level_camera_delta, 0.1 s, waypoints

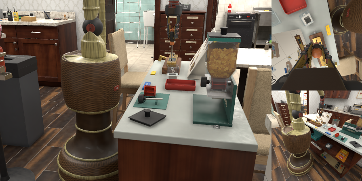R 227 235 1722, 0 100 0, -89 0 45, 31. Base. Camera 1241, 0 33 94, 100 0 0

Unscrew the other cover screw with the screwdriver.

R500500500500511500470 B500500500
